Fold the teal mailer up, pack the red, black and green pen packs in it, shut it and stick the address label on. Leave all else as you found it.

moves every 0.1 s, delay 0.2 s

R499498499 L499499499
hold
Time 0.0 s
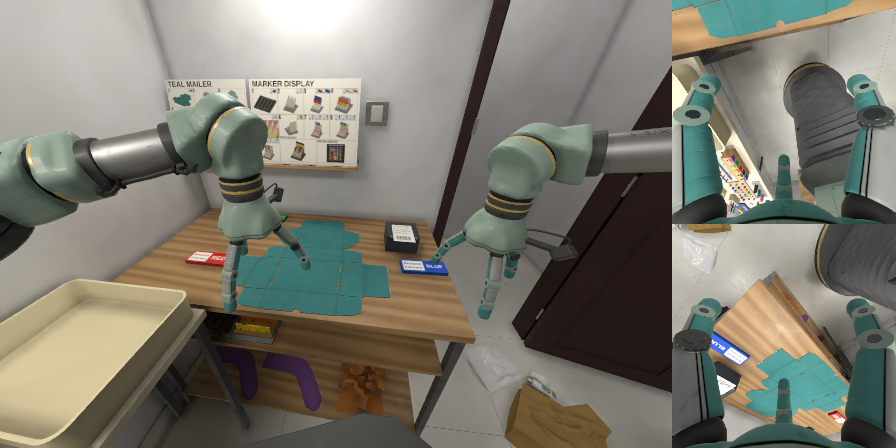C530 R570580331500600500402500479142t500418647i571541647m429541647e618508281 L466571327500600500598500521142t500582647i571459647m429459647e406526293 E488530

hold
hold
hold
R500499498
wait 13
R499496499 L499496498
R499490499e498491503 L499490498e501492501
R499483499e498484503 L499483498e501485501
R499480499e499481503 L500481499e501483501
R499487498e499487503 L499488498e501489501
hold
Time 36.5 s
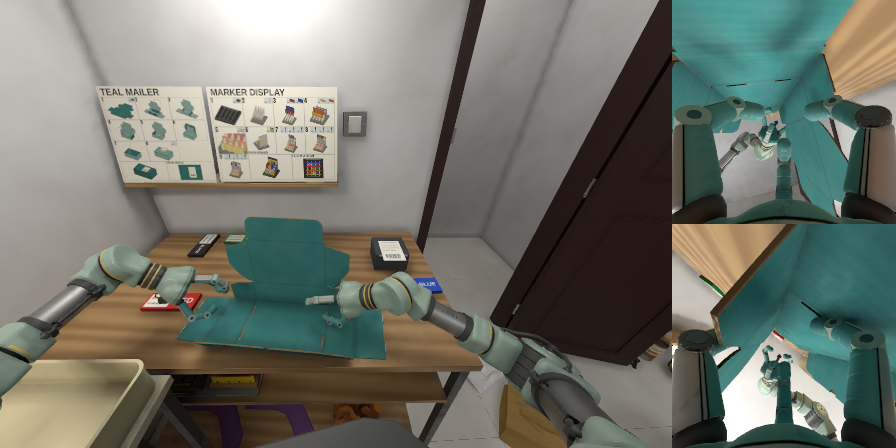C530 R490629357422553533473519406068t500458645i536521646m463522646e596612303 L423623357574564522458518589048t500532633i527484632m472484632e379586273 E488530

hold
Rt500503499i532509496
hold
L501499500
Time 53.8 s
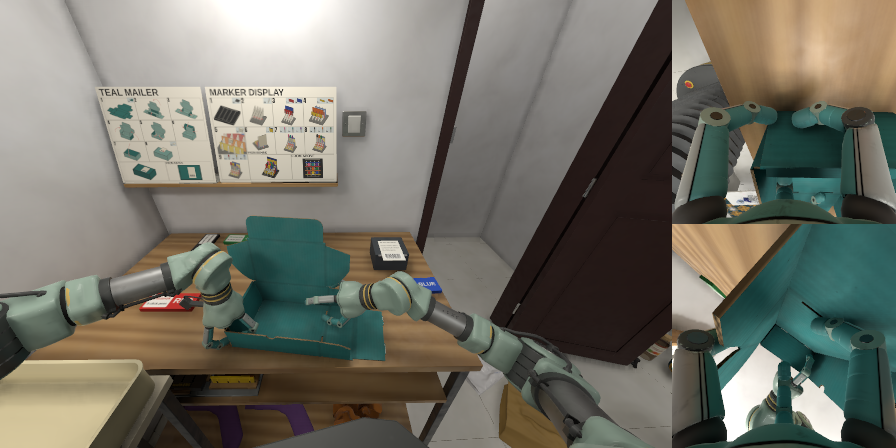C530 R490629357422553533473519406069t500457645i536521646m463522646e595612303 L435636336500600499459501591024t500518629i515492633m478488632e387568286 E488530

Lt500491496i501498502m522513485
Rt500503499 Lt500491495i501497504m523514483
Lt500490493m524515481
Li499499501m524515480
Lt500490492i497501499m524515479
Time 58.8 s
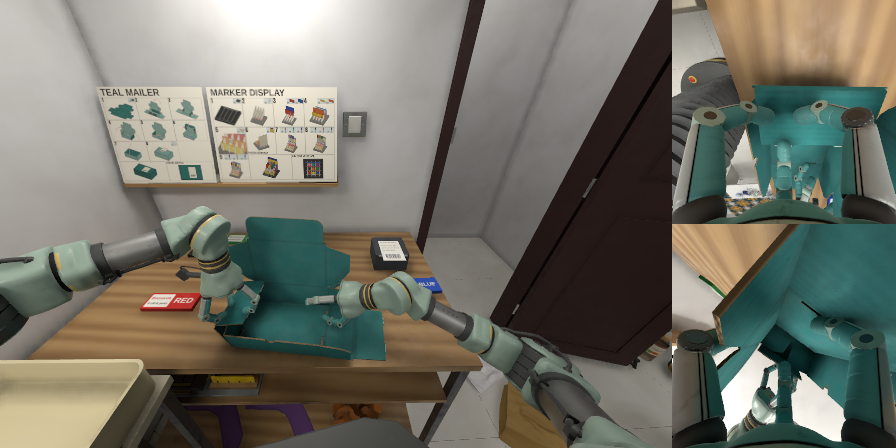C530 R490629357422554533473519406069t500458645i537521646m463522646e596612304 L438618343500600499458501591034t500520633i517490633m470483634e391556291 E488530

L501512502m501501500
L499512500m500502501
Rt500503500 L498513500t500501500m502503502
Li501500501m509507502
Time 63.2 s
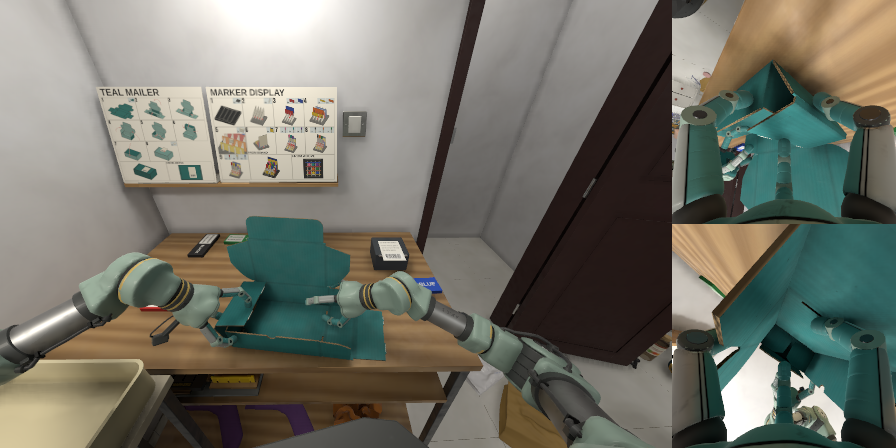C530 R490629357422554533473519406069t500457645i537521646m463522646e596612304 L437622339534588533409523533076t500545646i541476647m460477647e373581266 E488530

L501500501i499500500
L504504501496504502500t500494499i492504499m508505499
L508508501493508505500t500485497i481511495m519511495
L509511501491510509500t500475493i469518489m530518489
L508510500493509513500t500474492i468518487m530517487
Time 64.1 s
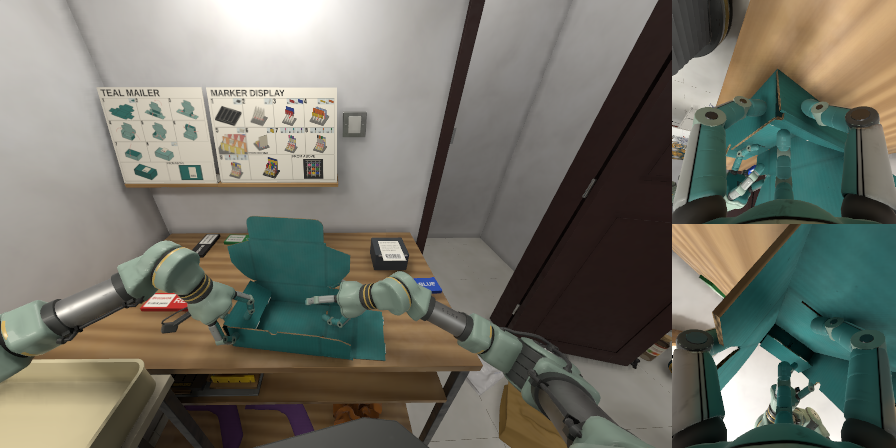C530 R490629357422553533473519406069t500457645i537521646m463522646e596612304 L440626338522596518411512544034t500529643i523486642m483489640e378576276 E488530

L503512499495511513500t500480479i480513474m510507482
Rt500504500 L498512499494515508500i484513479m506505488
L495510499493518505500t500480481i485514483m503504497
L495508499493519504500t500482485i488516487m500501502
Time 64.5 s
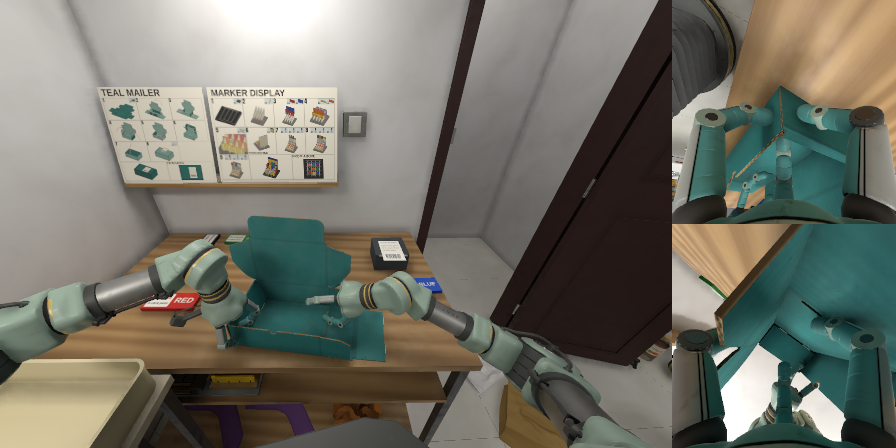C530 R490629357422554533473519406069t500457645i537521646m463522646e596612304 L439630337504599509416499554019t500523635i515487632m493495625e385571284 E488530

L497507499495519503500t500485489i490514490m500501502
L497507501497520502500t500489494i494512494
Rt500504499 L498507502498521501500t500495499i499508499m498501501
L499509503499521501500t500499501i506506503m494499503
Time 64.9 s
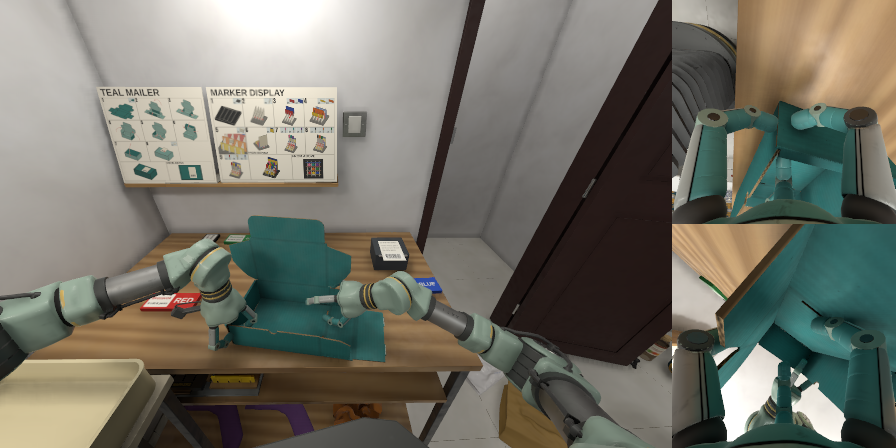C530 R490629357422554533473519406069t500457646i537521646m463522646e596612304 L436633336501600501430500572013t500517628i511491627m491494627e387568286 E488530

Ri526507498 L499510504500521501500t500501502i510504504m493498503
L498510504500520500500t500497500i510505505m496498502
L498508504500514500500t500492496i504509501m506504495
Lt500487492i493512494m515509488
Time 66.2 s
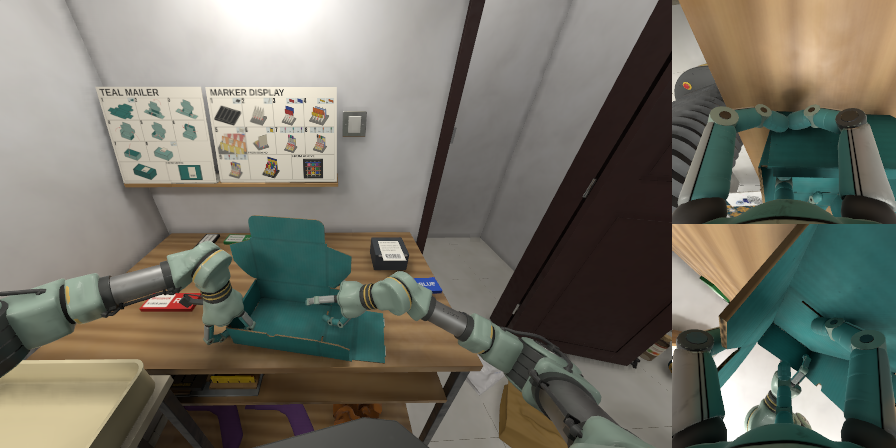C530 R490629357423554533473519406069t500457645i537522646m463522646e596612304 L435635337500600500459499591007t500512630i507501626m487493631e387567287 E488530

L501503500497503486500i484504482
L500504501497503481500t500491497i484504481
R499514498t500504500 L501504502497503479500
L501505502497502479500t500493499i485505480m519513485
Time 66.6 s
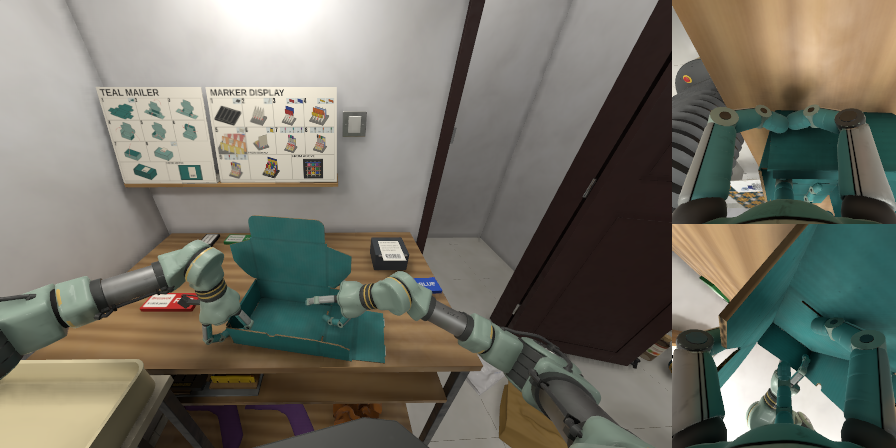C530 R490629357423554533473519406069t500457645i537521646m463522646e596612304 L435635338511599498461506592007t500512630i507500625m487493632e385568285 E488530

L501506501497501479500t500488491i490503494m522512480
L501507501497500479500
Ri525506497 L501507501497500479500
L501508500497500479500
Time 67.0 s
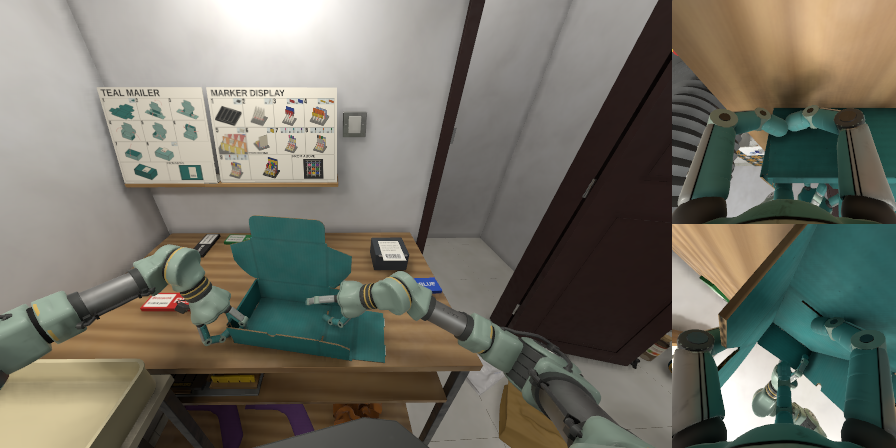C530 R491629357423554533473519406069t500457646i537521646m463522646e596612304 L435636338537593495466519592006t500511629i505498623m486491634e381575280 E488530

L501509500497501480500
Rt500504499i526506498 L501511499497501486500t500491496
L501512499498500492500
L501512499
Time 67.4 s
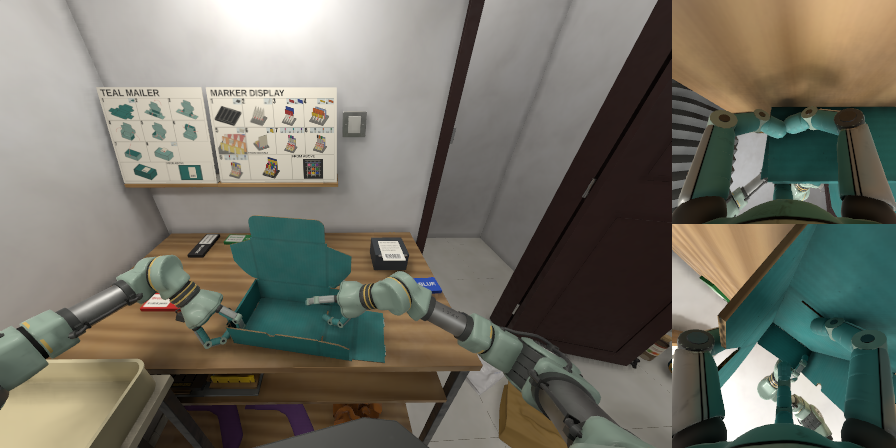C530 R490629357422554533473519406069t500457646i536521645m463522646e596612304 L436637339560580492473530592006t500509626i504496623m485488634e380581277 E488530

hold
Li493506498
hold
Ri527506499
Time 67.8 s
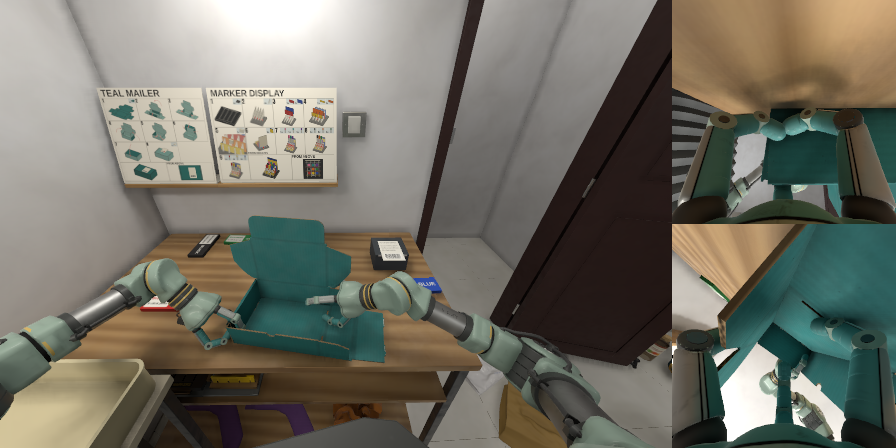C530 R490629357422554533473519406069t500457645i536521645m463522646e595612304 L436637339564576491474532591006t500508625i503495621m485488634e381584277 E488530

hold
L501512499499501500500
L501514499
L501517499499500499500
L501518499
L501518498t500494499i495507500m524516478
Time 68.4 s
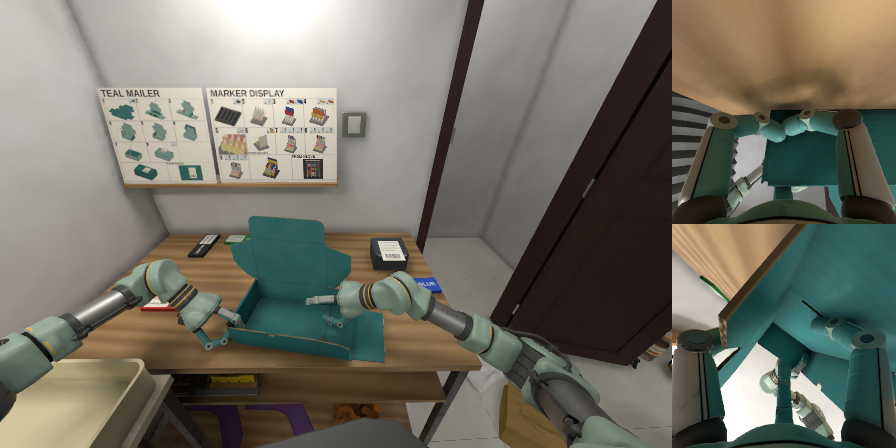C530 R490629358422554533473519406069t500457645i537521646m463522646e595612304 L436638339565576491475532591005t500507625i502495620m484488634e381584277 E488530

hold
hold
Rt500505499
hold
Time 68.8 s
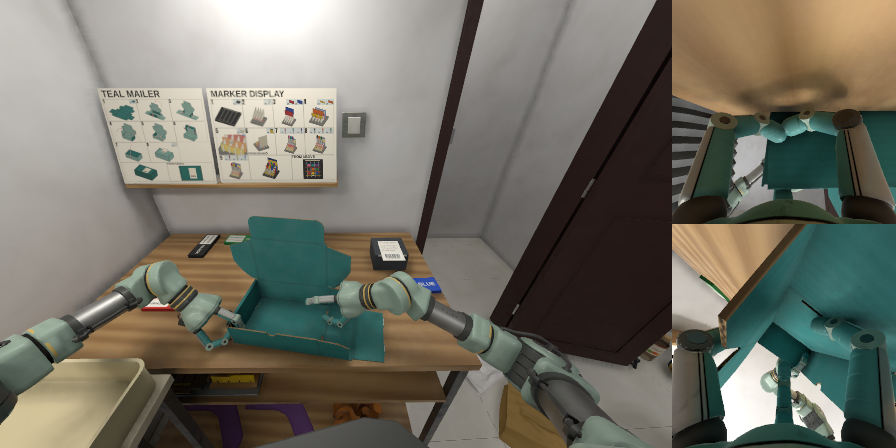C530 R490629358422554533473519406069t500457645i537521646m463522646e595612305 L435638339565575492475532591005t500507624i501495620m484488634e381585277 E488530

Ri526507498 L501515498i495505501m524516479
L501510498499500501500t500500502i501502505m517513485
L501505498499500503500t500511507i512496510m504505495
L501499499499500503500t500519509i520491512m494499499
Ri525506499 L502493499500500504500t500520509i523490513m493498499
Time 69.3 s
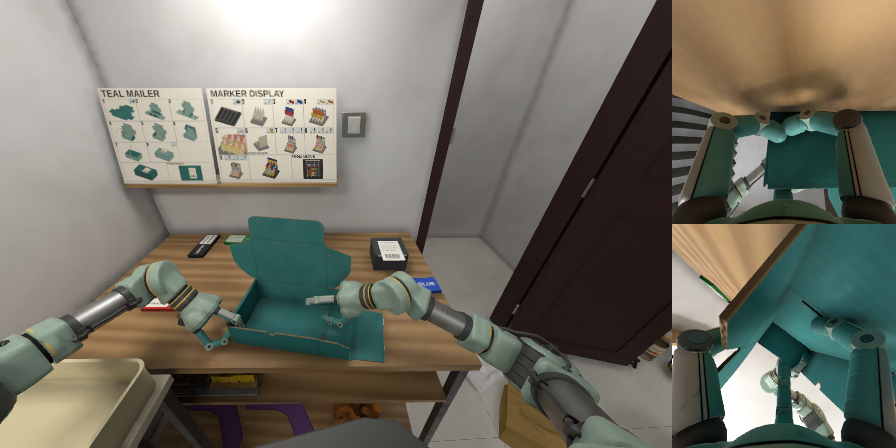C530 R490629358422554533473519406069t500458645i537521646m463522646e595612305 L435638339564576492474532591006t500508625i501495620m484488634e381584277 E488530

L502483500501500508500t500518507i521490509m493498499
Rt500503500 L502474501502500513500t500507501i515493505
L502471501502500518500t500501499i504498501m499500500
L502472502503500520500t500497498i497501499
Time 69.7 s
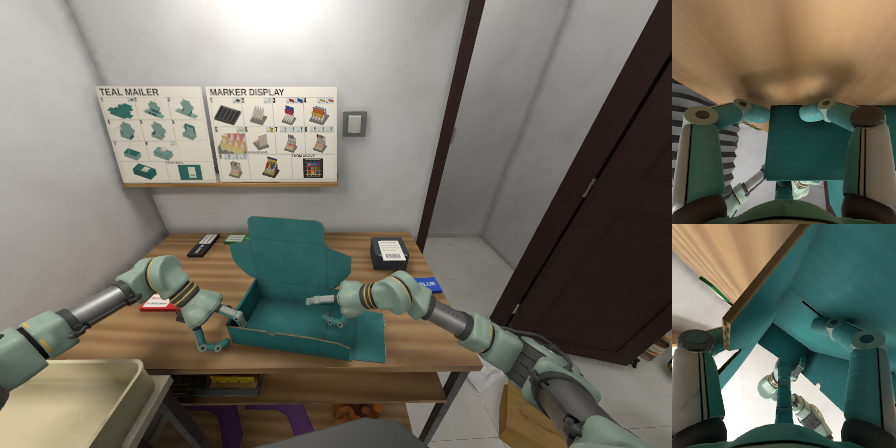C530 R491629357423554533473519406069t500458645i537522646m463522646e596612304 L436635338558581492472529591041t500529635i525486633m477486633e381582276 E488530

L503471504503500521500
Ri525505498 L503471506503500522500t500504502i504497504m493496505
L507471509503500522500t500510509i510494511m489493512
Rt500503499 L512473512503501522500t500516513
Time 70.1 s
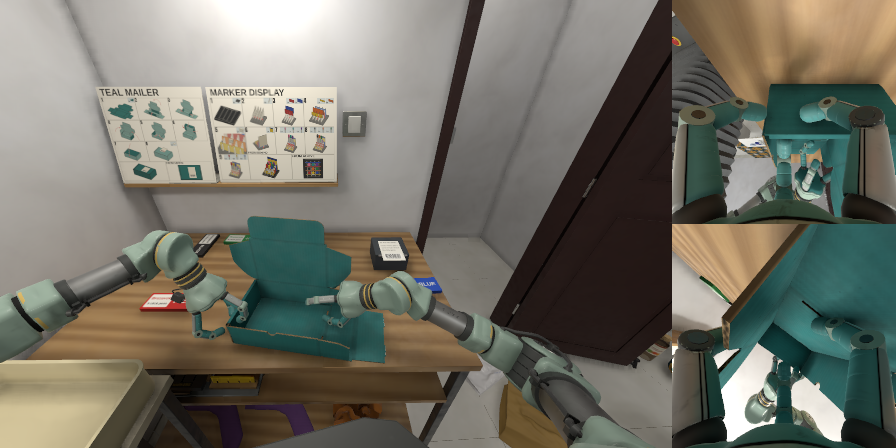C530 R490629357423554533473519406069t500458645i537522646m463522646e596612304 L436625340536593495466518592040t500528633i525486633m476486633e381570280 E488530

L528480519502501518500i509495509m491494509
Rt500502499 L542490524502500514500m495497504
L542510522501500510500
R499512498t500498501i529507498m496502501 L531529516501500507500
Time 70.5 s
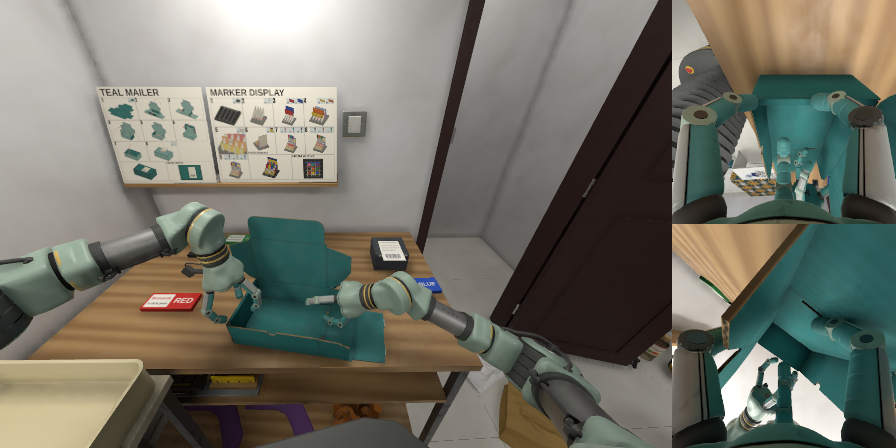C530 R490629357423554533473519406069t500458645i537521646m463522646e596612304 L442616345510599498463506593069t500543646i537479645m464479645e390557290 E488530

R500503502t500497502i530508498 L516548508
R502494506500501501500t500497502 L506555503
R514494508495505500500t500497501i529508497 L500543499
R526499507490508499500t500505495i508501500m504498497 L500524498
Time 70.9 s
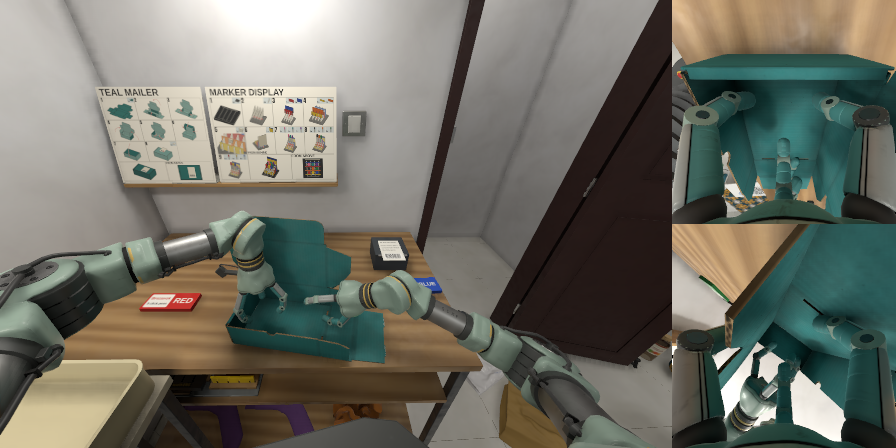C530 R490628357422554533473518405076t500455646i541523647m460523647e595611304 L452628351502600499463502593073t500544646i539478647m462478646e404560299 E488530

R535505504486511498500t500510491i492497499m510494489 L500511498
R538508502484511497500t500512489i491494500m510494489 L498511498
R529504493484509498500i491493496m504497494
R510501483485507500500t500502497i489494492m503498494 L497511499
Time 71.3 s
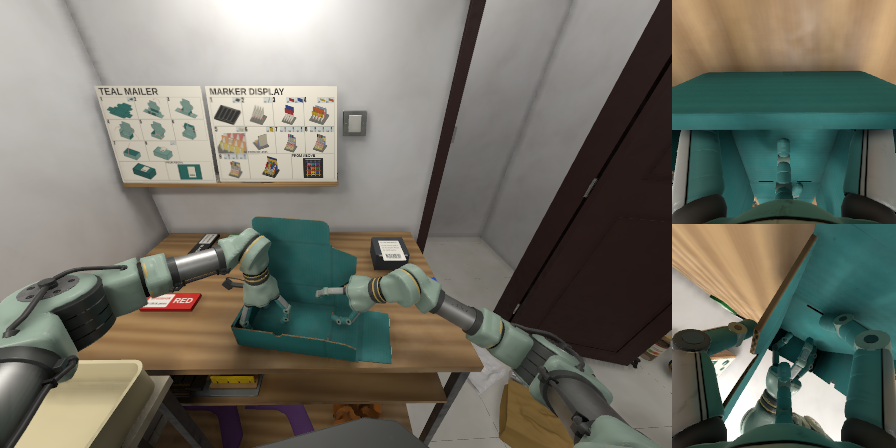C530 R499628359426559533463506407069t500462641i544525647m467519641e599609303 L453636351501600499463501593072t500544646i538477646m462477646e405567299 E488530

R494498475486505502500i489494488
R484496472487505503500t500502502i493496498m504497499
R475495475486505504500t500510501i486493500m513493496 Lt500501501m500501501
R468495480486506504500t500519496i478488497m521488491 Li501502502
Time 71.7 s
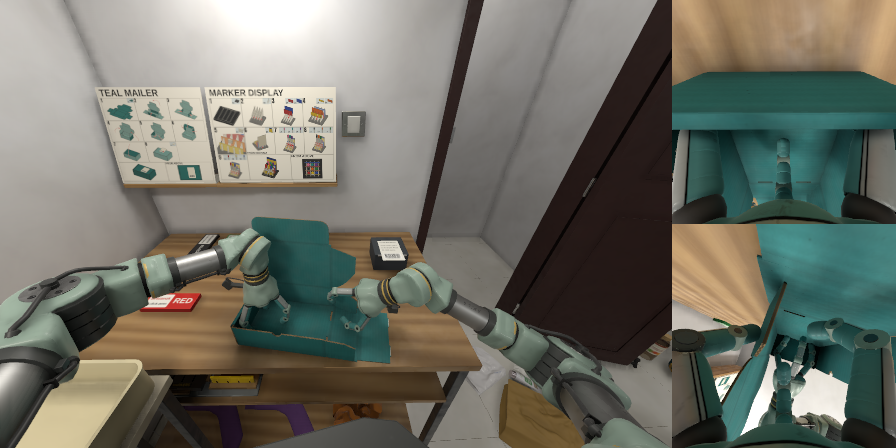C530 R503628353428564528455489411053t500464636i531517637m472516633e603608301 L453637351501600500463501593072t500544646i538477646m462477646e405567300 E488530

R464495490487507504500t500519495i477487493m520489490
R462496499488508504500t500511494i485491486m511493490e467509516 Lt500502501
R462497507490509504500t500487500i515508496m484509505 Lm499502501
R468497509491508502500t500480500 Li501503502
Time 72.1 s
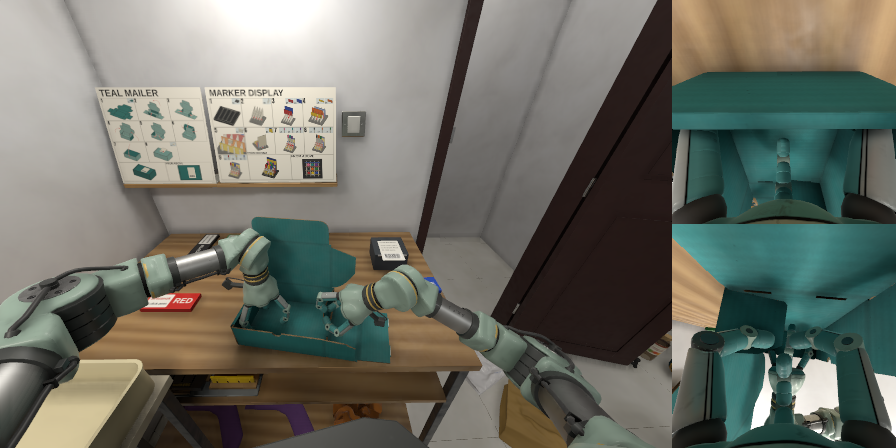C530 R491626347427564523449471419012t500482634i510506635m491506626e595611304 L452636351501600500463501593072t500543647i538477646m462477647e405567300 E488530

R494497501494499498500t500479500 Lm499502500
R524497491497490495500t500487499i508505501m492505503
R545492479498486492500t500493500 Lm499502500
R548485470498488491500t500497501 Lt500503500
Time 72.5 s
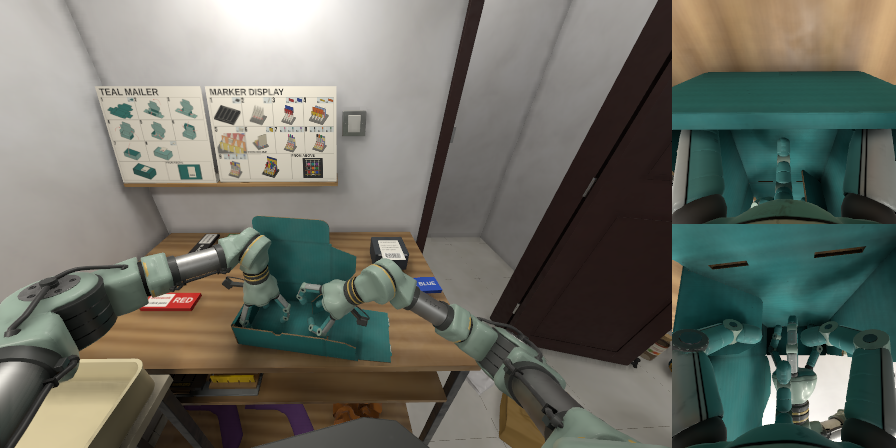C530 R484625348428566519446463425048t500463633i526515632m474515632e585612309 L453636351501600500463501593072t500543647i538477646m462478647e406567300 E488530

R540481461498492490500t500505500
R529485456499495491500t500508500 Li501504501
R510502458499499495500t500508499
R495518469499501499500
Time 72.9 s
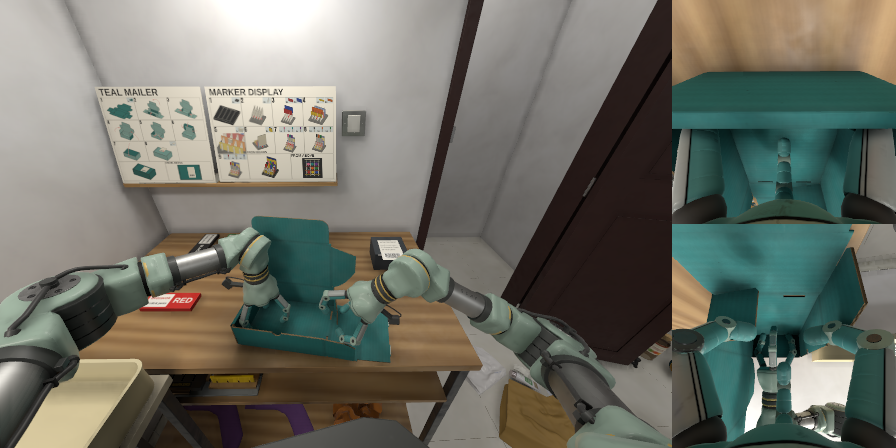C530 R501620336434574509452467419052t500461633i527516632m473516632e599603308 L452636351501600499463501593072t500544646i538477646m462478647e405567300 E488530

R488524495500502503500 Li502503502m500501500
R488521520500502506500t500501500i506501505 Li502503502
R485516538501502508500i510502510 L497511499
R480513541502501509500 Lm499499500
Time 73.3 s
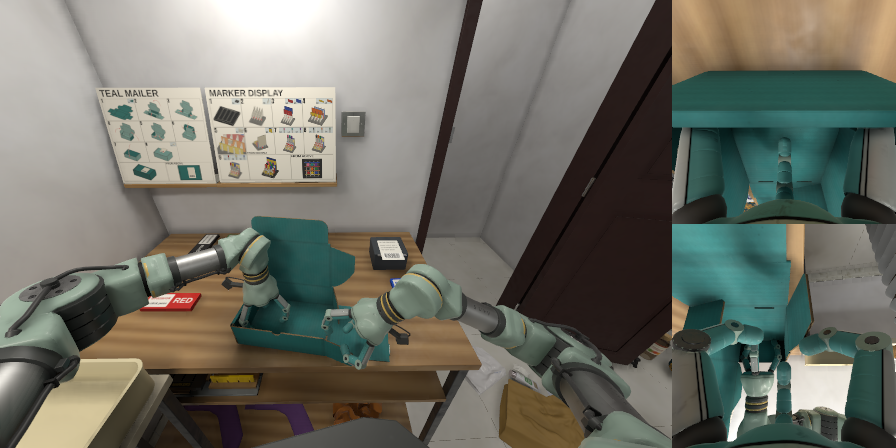C530 R502623328434575509452467419043t500467632i518515622m473516632e602604305 L452636352501600499463501593072t500546647i539480646m462480646e405567301 E488530

R474504536503501510500i511503508 Lt500500501i501500502m499499500
R473498530503501511500i505500504 Li501500502m499499500
R466500521502501510500 Lt500500501i501500502
R462504515502501510500 Lm500498500
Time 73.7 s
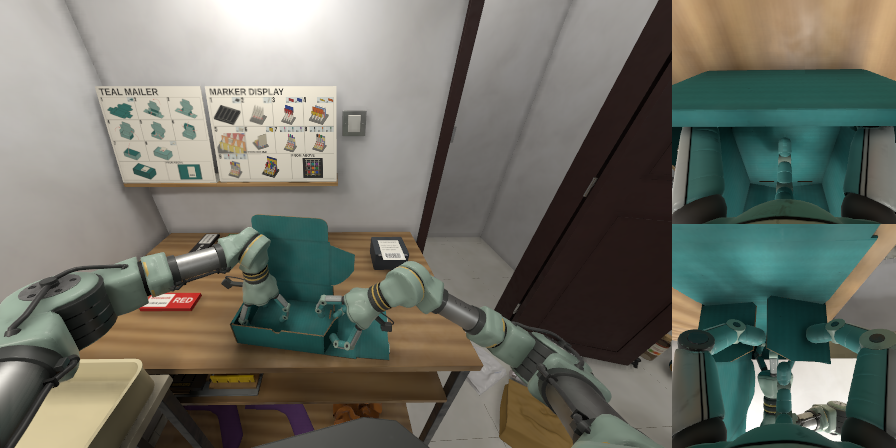C530 R495627341426567510455462419049t500469632i532517634m473516632e598609304 L452636352501600499463501593073t500546647i538479646m461479646e406567300 E488530

R461505509503500512500t500497502i498501500 Lt500498500i502498502m500499500
R463506506503501515500t500493505i499503503m497502504 Li501496502
R475504503502501511500t500487511i508509512m490506513 Lt500498500i500496502
R487502500t500474514i518515513m483510514 Li499496502
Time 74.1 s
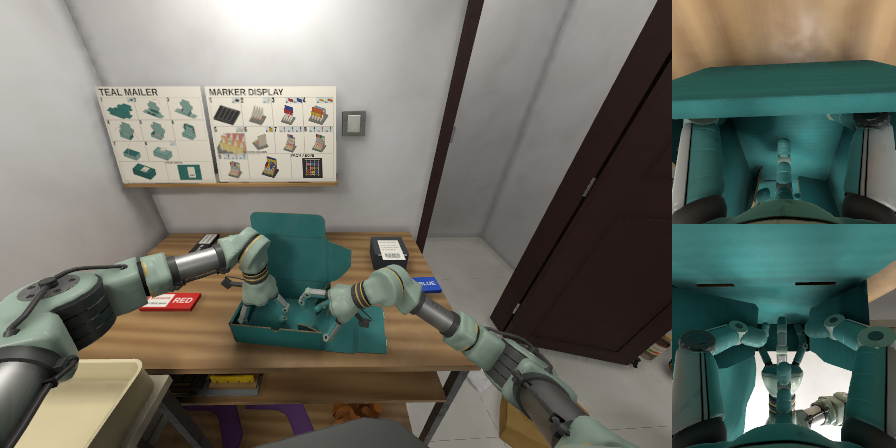C530 R482627347417555511461459418049t500470632i533514636m473516632e588615305 L452636352501600500463501593073t500545647i540481646m461478646e405567300 E488530

R495499499500501502500t500468510i523519509m483510509
Rt500473504i520517502m485508503
R499500499t500485499i516514499 Li498496502m501500500
Rt500492499i507506497
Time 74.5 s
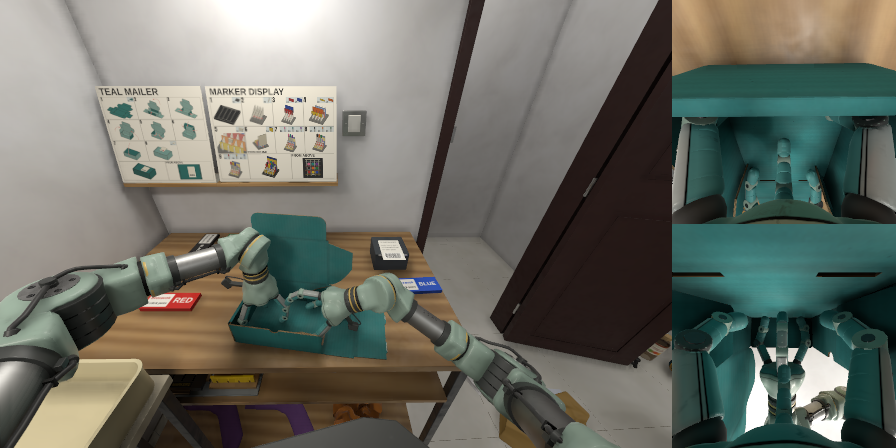C530 R477628347413549513464457418095t500442647i550527649m456526646e583620303 L452636351501600499463501593073t500543647i540479646m461478646e406567300 E488530

Rt500506500i499499497
Ri498498497 Lt500502501i497498502
R499499499t500509501i501500499m504498500 Lm500500501
R500499499500500499500t500518500i486492500m522487498 Li496498502
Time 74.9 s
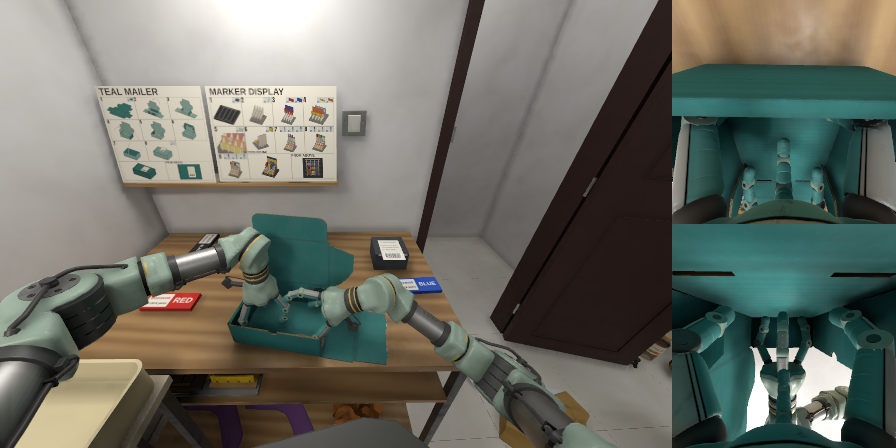C530 R477628347413548513464456418108t500435646i554531648m449529646e583621302 L452636351501600499463501593073t500543647i540478646m462478646e406567300 E488530

R518497497499500493500t500528497i471484497m536479492 Lt500503500
R539494494498500486500t500532495i463479493m539478488
R554492492496501481500t500527493i469482490m530483487
R555493491494502480500t500523489i476487488m518490481 Lt500503500i496498501
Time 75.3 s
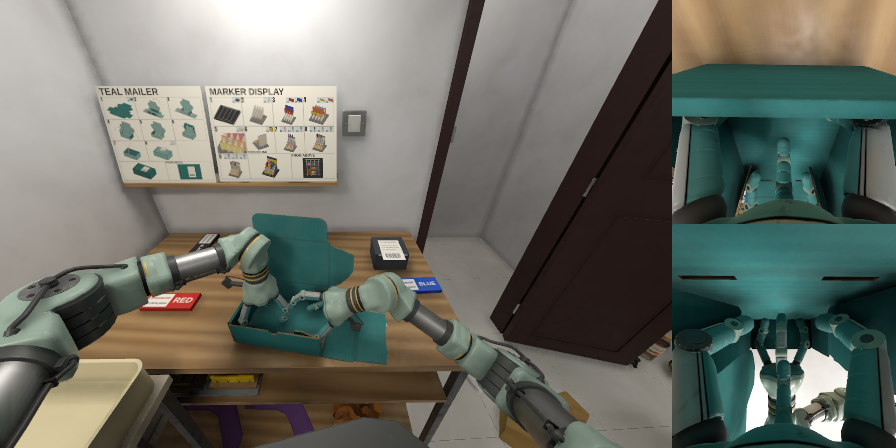C530 R481628346416553512461458418059t500459645i536520647m473515643e585620303 L452636351501600499463501593073t500543647i540478647m462478647e406567300 E488530

R547495490492504481500t500515487i485492488m507496482 Lm500500499
R538497490490506482500t500490495i514508494m479512501 Li495498501
R530498490489507483500t500485497i519511497m479513508
R519499493492505488500t500484501m479513510
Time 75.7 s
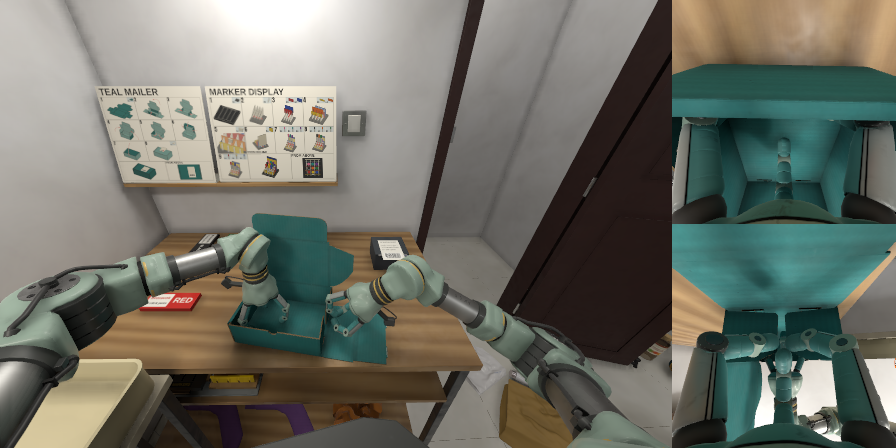C530 R500626343432572510449462423002t500487632i508505634m496502622e598607305 L452636351501600499463501593073t500544646i540478646m461478647e406567300 E488530

R508499496496503494500t500492501m490506503
Li494497502m500500501
hold
Rt500500499 L499499500500500500500t500503501
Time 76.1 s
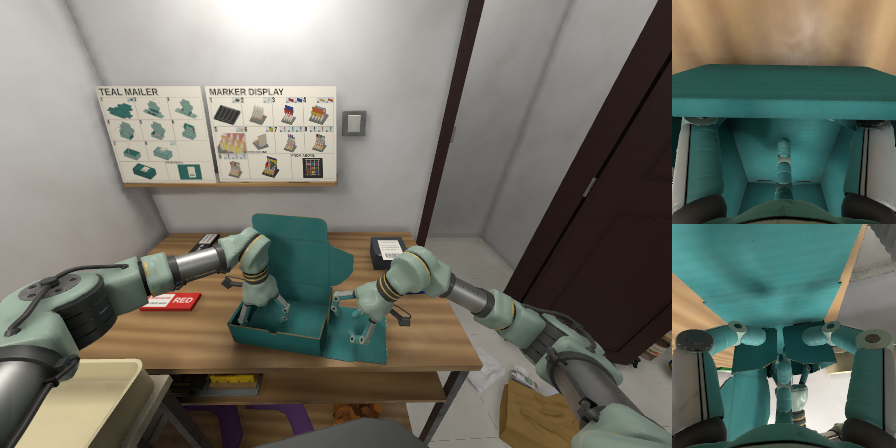C530 R508627341443582507439463430046t500469634i527516632m474515633e601600308 L452636351500600499463501593073t500544646i540478646m462478646e406567300 E488530

hold
L500500499t500501501
Lt500498500
R500498498 Li497501500
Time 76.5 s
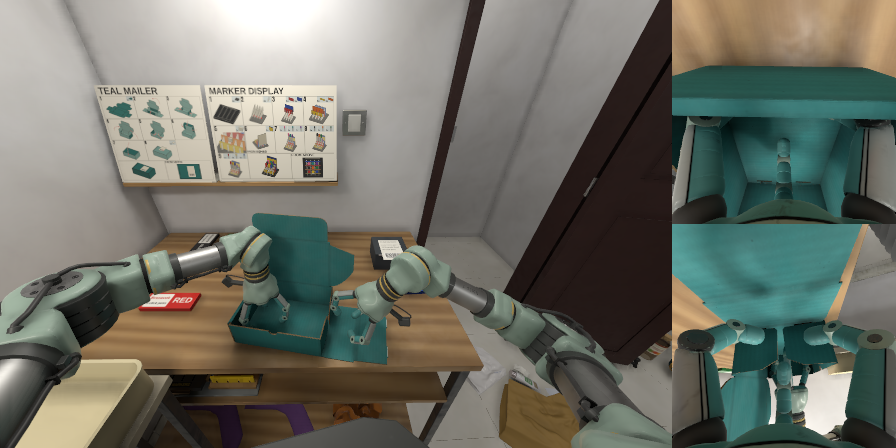C530 R508627340443582507439463430048t500468633i528516632m473516633e602600307 L452636351499600498464502593075t500547647i537475648m461477647e407566299 E488530

L500501498i497501499
R503499498499501498500 L500505497501500498500i498501499
R507499497497502495500 L499510495502499496500
R513499494494505492500 L499513494502499496500i499501500
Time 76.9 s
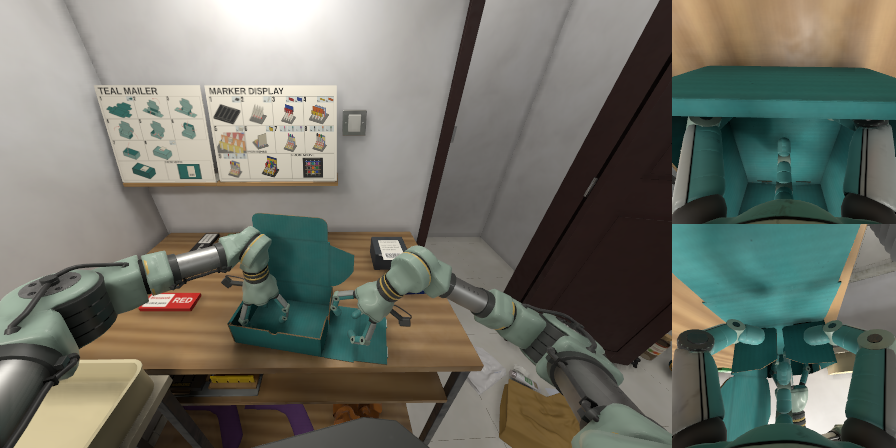C530 R508626340443582507439463430048t500468633i528516632m473516633e602600307 L452636351500600499463501593072t500545647i536476648m462478647e406566299 E488530

R518499492491507488500 Li499501500
R522499491488509485500 Lt500498500
R524499491488509484500 Lt500497499
R525500490488509484500 Li500499502m500499500
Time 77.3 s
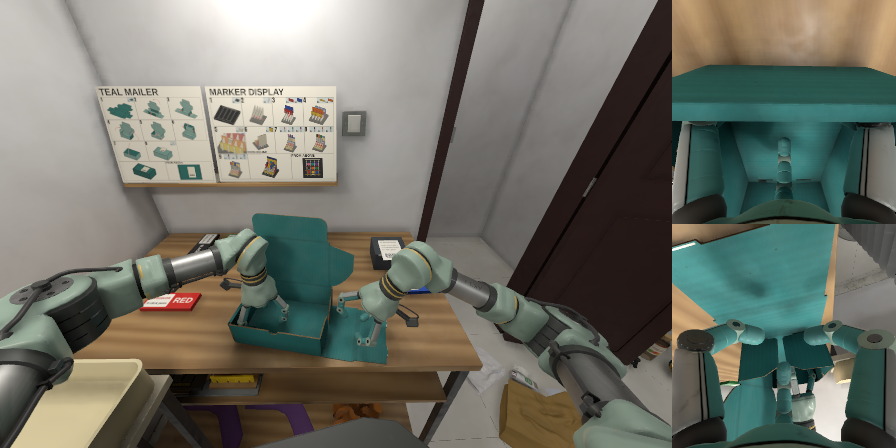C530 R513627338453588504430465437048t500468633i528516632m473516633e602596309 L452636351502600501463500593073t500547647i537479645m462479647e404567299 E488530

R525501490488509484500 Lt500496499
R524511491491508483500 Lt500496500i500499503m500499500
R523525492497506482500
R517527494500504485500
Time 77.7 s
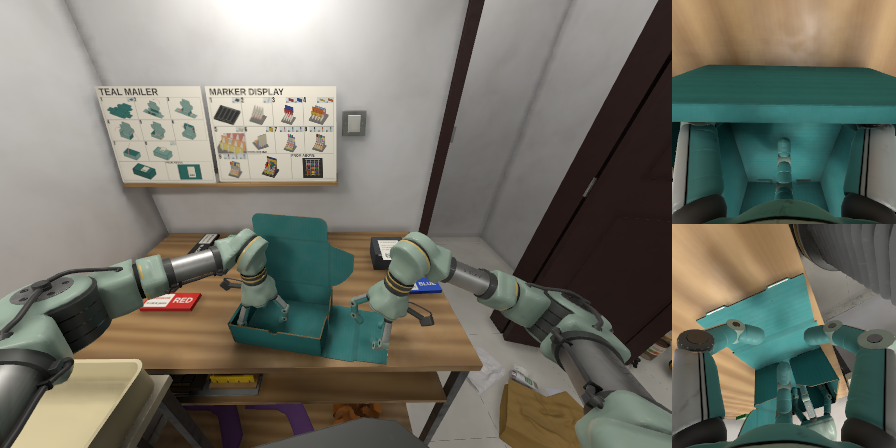C530 R524627334472596494417473452048t500468633i528516632m473516633e603589312 L452636351502600500463500593072t500545646i537478645m462478646e404567299 E488530

R508516497 Li501499503
hold
R499500500 Li501498503
Li502498504
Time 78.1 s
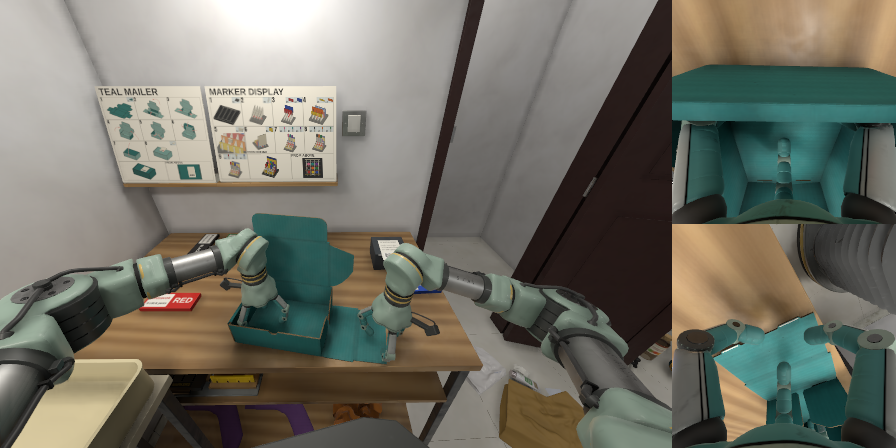C530 R530636333487599494411486456048t500468633i528516632m473516633e602588313 L452636351502600500462500593072t500545646i537478645m462478646e404567299 E488530

hold
Lt500497500m500499500
Li503497504
R498500501
Li504497503
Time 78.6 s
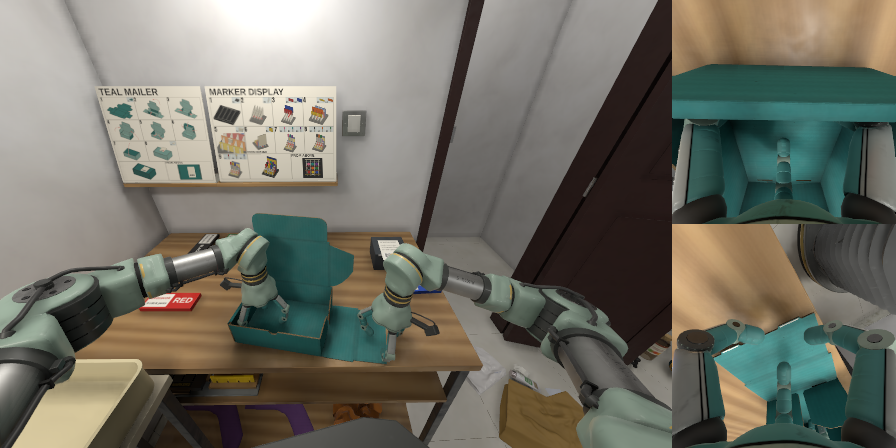C530 R530636333487599494411486456048t500468633i528516632m473516633e602588313 L452636351501600500462501593070t500543646i537479646m462477646e404567299 E488530

Lt500499500i504496503m500501500
Lt500500501i505496503
hold
Lt500501500i505495503
R499500500 Li506495503
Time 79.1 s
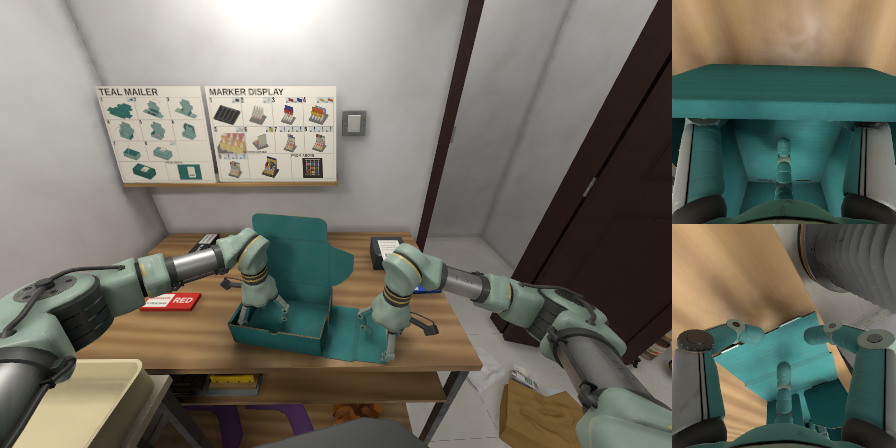C530 R529636333487599494411486456048t500468633i528516632m473516633e602588313 L452636351501600500462501593070t500542647i537479646m462478646e405567299 E488530

R500507499 Lt500502500
R500513498500501499500
R497511499 Lt500502500i507494503
R493505500
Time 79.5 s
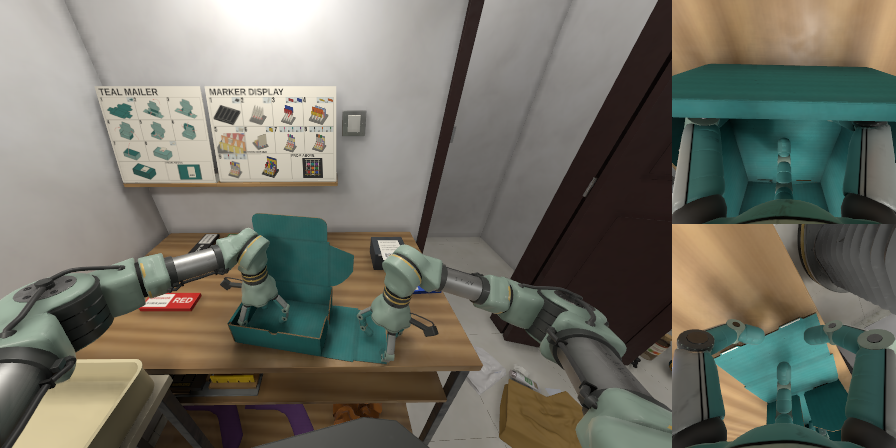C530 R530638333487599494411486456048t500468633i528516632m473516633e602589313 L452636351501600499462501593070t500543647i537479646m462478646e405567299 E488530

R490501501 Lt500503500
R489499501 Li507493503
R492496500
R494492501 Li508493503
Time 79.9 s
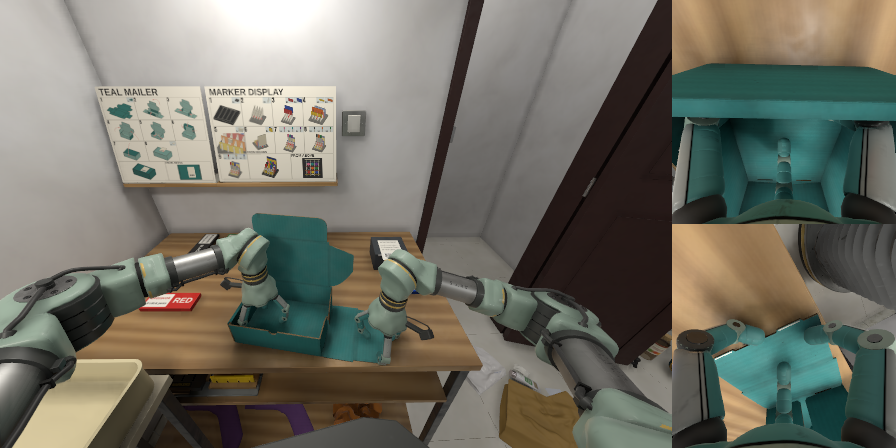C530 R528640333488599494411487457048t500468632i528516632m473516633e600590314 L452636351501600499463501593072t500544646i537479646m462478646e405567299 E488530

R495489501
R497488501t500503499 Lt500500501i508492503
R503493499t500504498
R509499498t500505498
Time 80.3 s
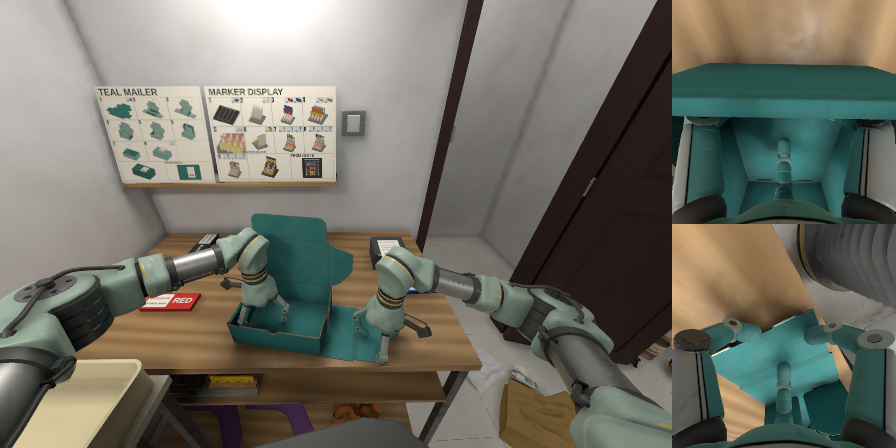C530 R526637333488599494411487457050t500465634i528516632m473516633e599590315 L452636351501600499463501593072t500545646i538479646m462478646e404567299 E488530

R509508498 Li508492503
R505512499t500501500
R498510500t500499500
R493503500 Li509492503
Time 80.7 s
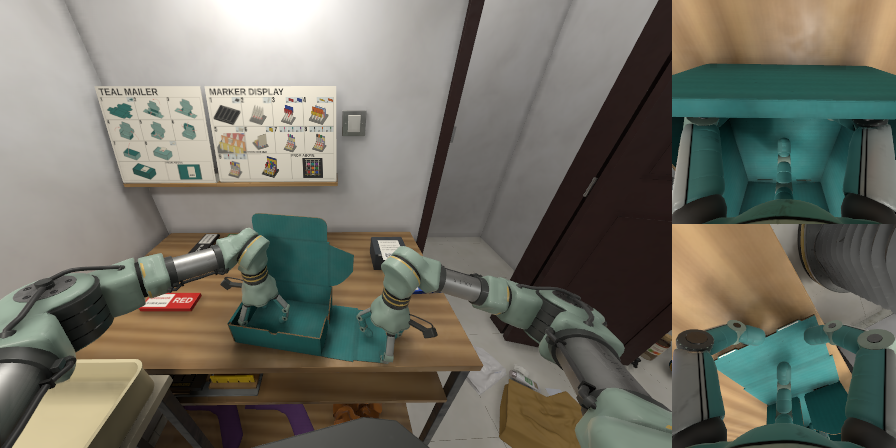C530 R529638333488599494411486457047t500469632i528516632m473516633e601589313 L452636351501600500463501593072t500545647i538478646m462478646e405567299 E488530

R490500500
R491498501t500499501 Lt500500499i509491503
R493494501t500499502
R495489501
